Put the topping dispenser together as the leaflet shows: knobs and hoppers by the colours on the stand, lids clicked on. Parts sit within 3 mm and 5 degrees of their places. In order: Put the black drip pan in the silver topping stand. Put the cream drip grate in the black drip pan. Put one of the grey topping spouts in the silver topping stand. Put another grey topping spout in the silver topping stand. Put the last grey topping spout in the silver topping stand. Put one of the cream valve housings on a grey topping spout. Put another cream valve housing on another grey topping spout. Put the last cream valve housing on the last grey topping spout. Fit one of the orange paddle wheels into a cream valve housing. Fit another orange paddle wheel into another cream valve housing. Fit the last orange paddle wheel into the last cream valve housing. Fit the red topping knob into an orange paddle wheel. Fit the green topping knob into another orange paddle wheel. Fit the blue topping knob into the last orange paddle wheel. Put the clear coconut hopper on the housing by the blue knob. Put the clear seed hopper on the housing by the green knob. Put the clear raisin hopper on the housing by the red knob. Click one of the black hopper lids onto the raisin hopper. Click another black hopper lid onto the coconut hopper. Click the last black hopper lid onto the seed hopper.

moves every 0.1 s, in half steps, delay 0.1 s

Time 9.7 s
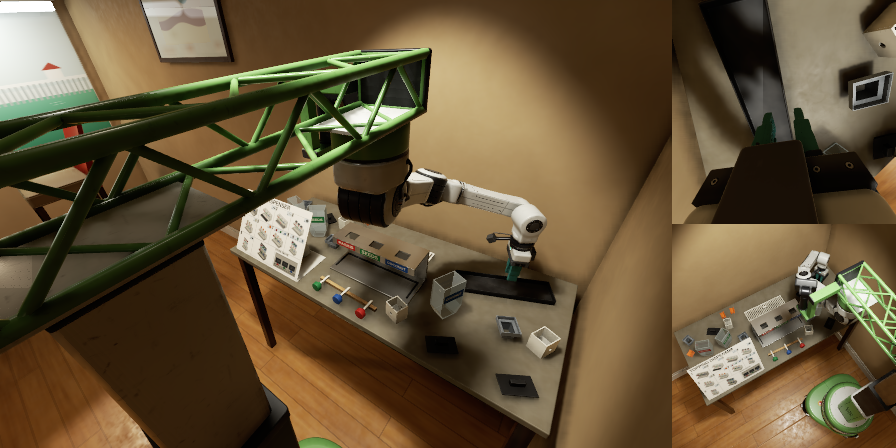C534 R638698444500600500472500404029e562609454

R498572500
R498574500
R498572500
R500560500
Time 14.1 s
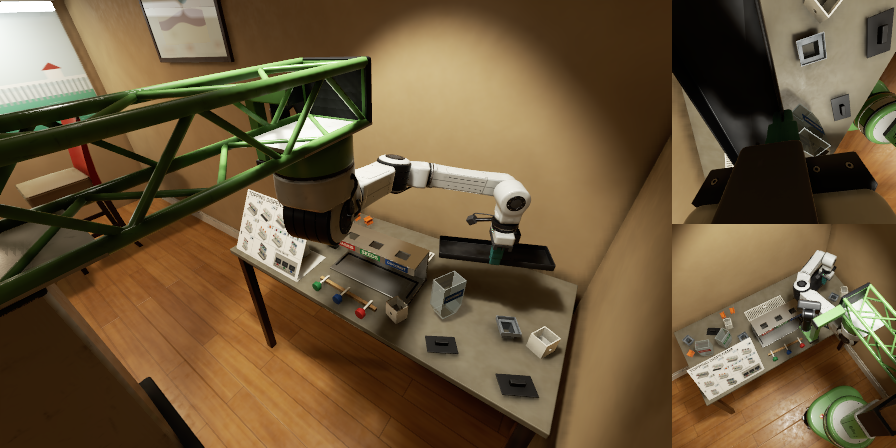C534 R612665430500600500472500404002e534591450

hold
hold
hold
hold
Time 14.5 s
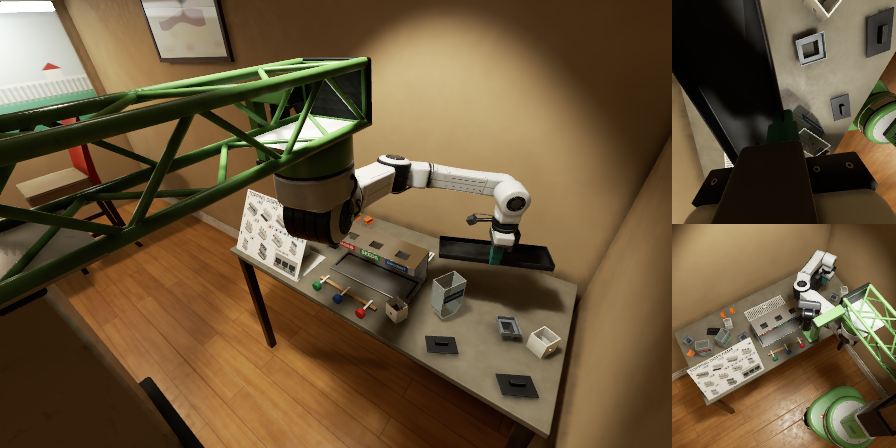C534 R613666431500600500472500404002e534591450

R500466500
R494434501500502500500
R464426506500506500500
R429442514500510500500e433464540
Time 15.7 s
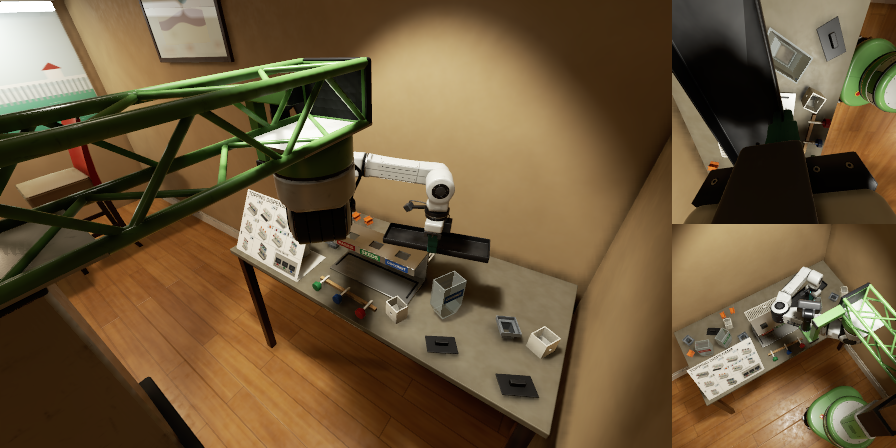C534 R559658441500600500457500410002e481585464

R373520526500508500500e367494479
R373520524500508500500e363512464
R373518524500508500500e362520449
R373520524500508502500e368508442
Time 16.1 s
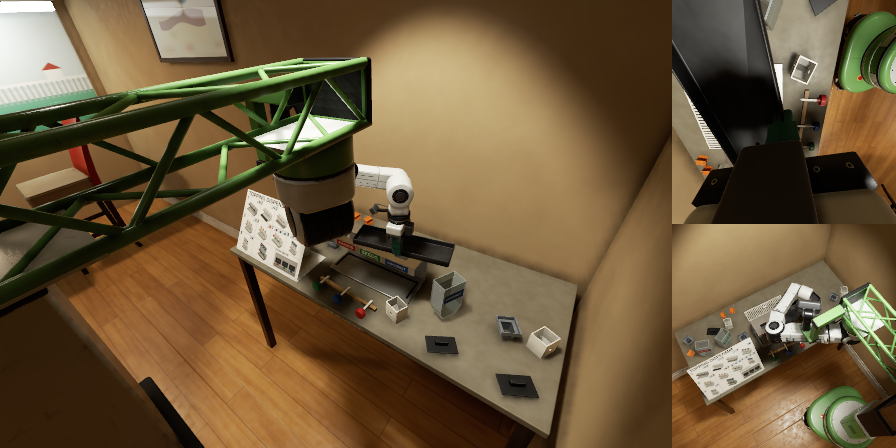C534 R532663446501600500452500412002e452587456

R373520526501508502500e374504431
R373520524502508500500e378514416
R378530523500508500500e391512413
R386546521500508500500
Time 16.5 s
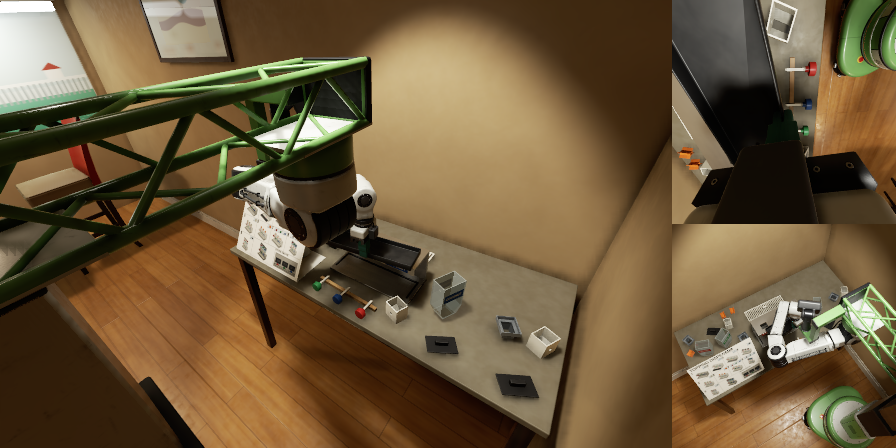C534 R509667450501600500447500415002e432589445

R410576518502510500500
R437602514502510500500
R477616517502510500500
R508612527502508500500
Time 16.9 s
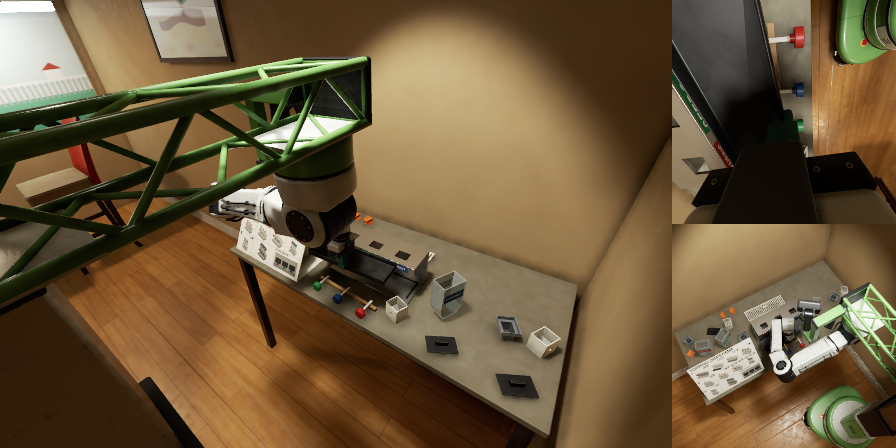C534 R492685454500600500441500419002e419593431

R543580553
R567550573500502500500
R574550550
R563564511
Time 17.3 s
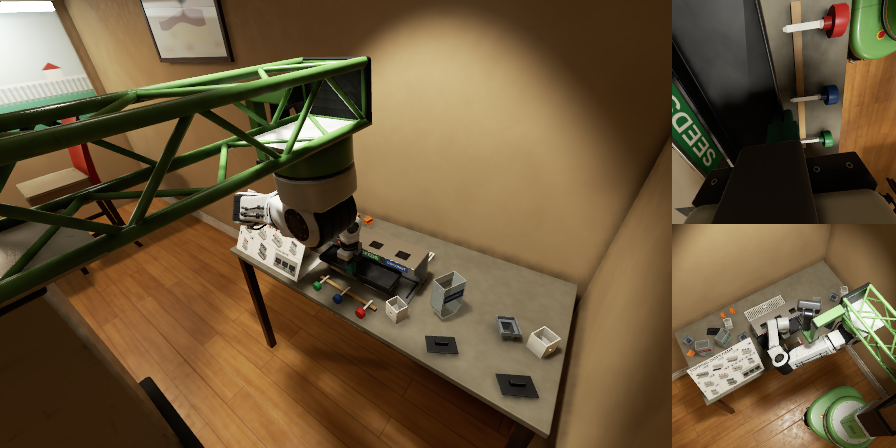C534 R503703466500600499439499421002e434608439

R544558488
R528540486
R514518493
R505504497
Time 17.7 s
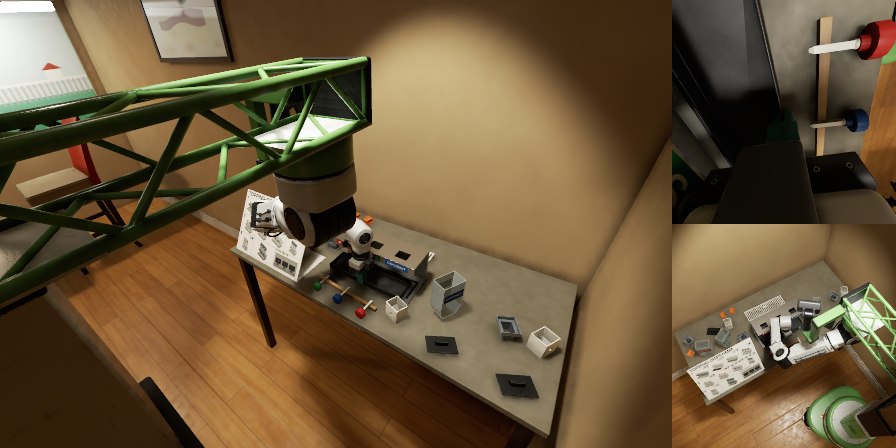C534 R510713464500600500439500421002e441615440

hold
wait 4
R500500500
R502504500500502498500
R502510500
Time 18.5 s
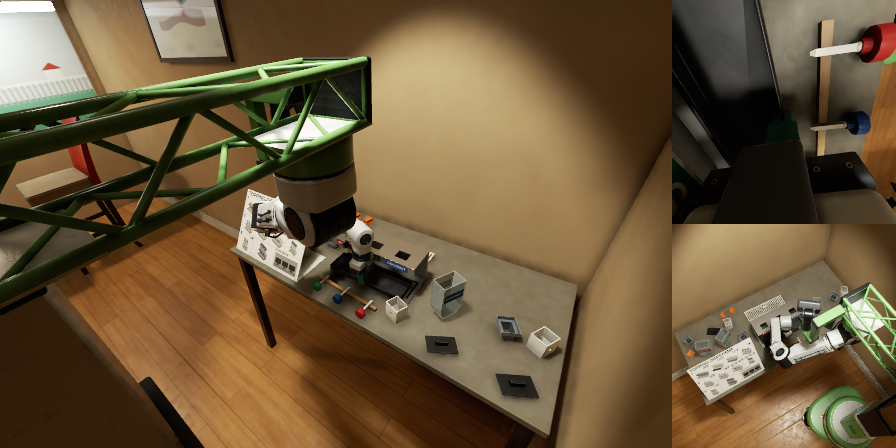C534 R510713464500600500439500421002e441616440

R500510500
R500510500
R500510500
R500510498
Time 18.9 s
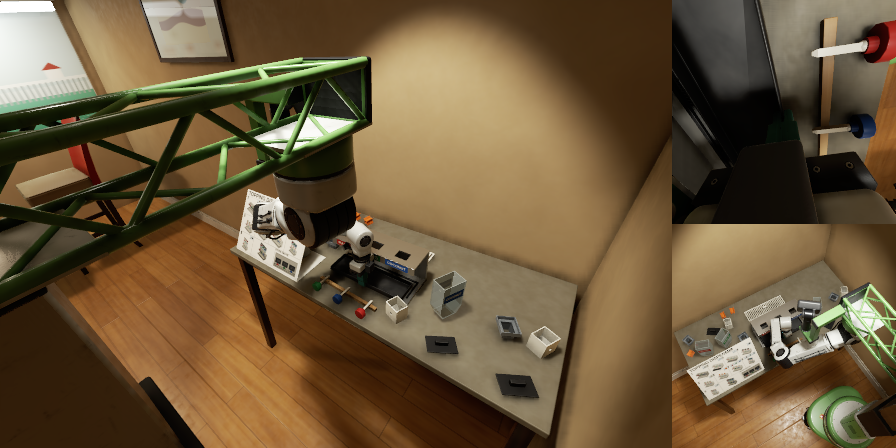C534 R510715464501600500438500421002e441617439

R500506500
R500502500
hold
hold
R500502498500500500512
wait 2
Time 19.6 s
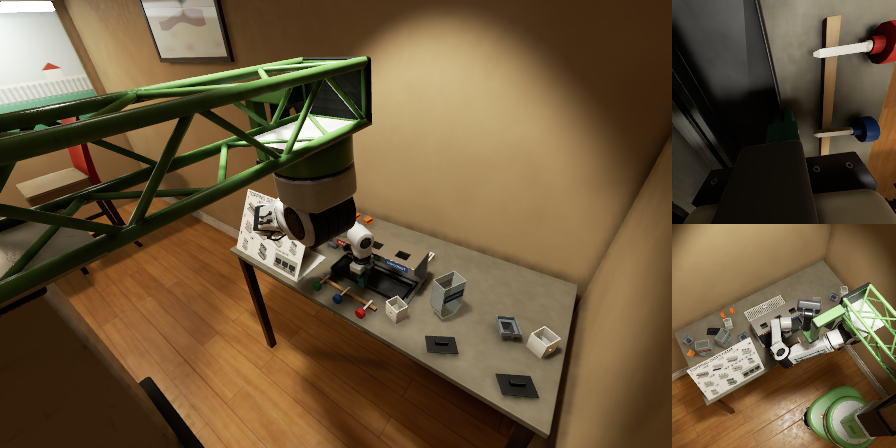C534 R510717464501600500438500421002e442617439

hold
hold
hold
R500496502500500498500
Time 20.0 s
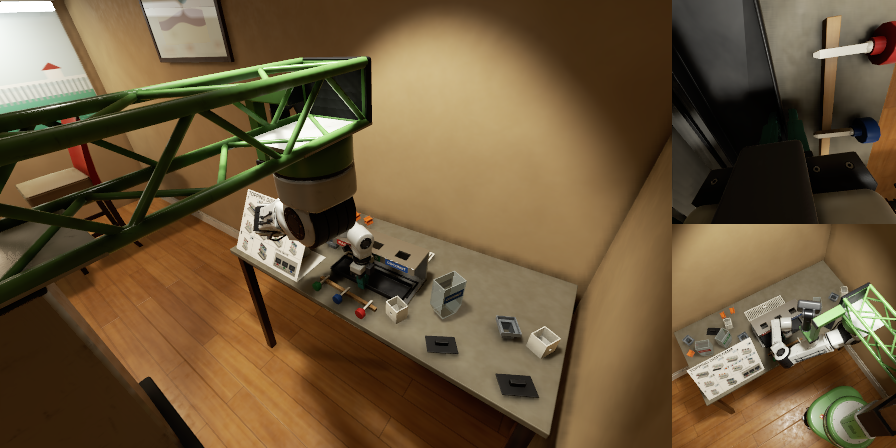C534 R511717464501600500438500422014e442618439

R501492504505500497500e494492501
R504490507510500494500e488490499
R508494508514500491500
R507498512517498488500
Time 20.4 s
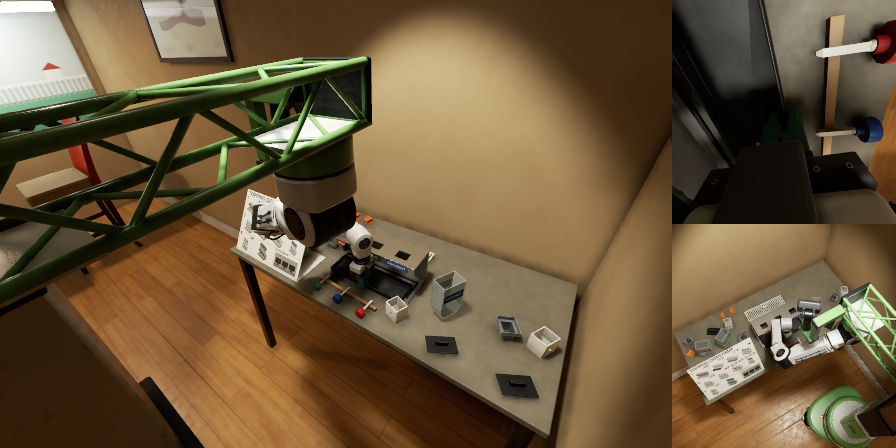C534 R511716465505600506438508422014e440617438

R509498512518500486500
R511498515518500486500
R513498515518500486500
R511498513518500486500
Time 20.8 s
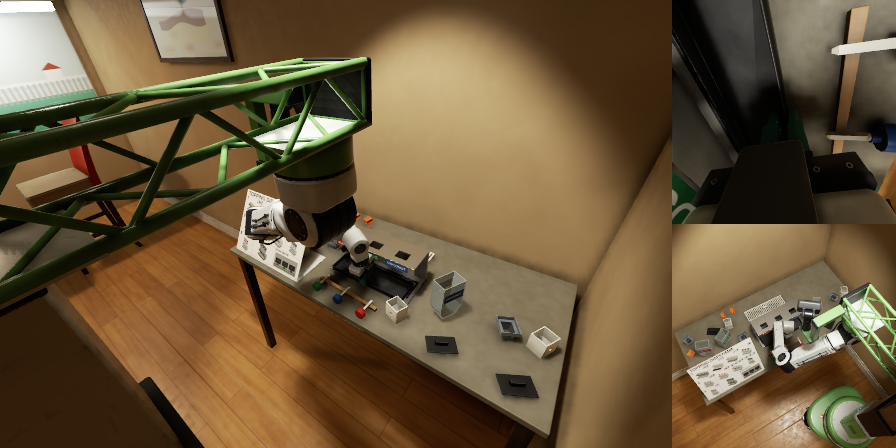C534 R514715468515597519440524424014e436618434

R511498513518500486500
R511498513518500486500
R511498513518500486500
R506498510512500491500
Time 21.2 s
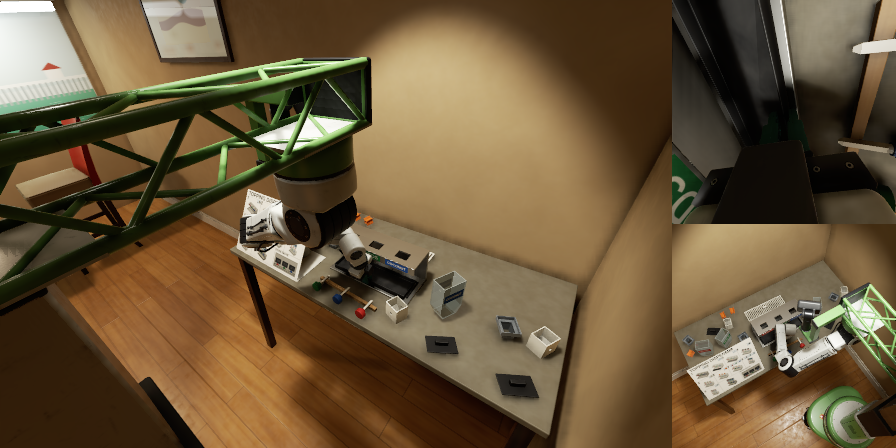C534 R516715471525592531443540428014e432621428

hold
hold
R492470490500500500537
R483436477
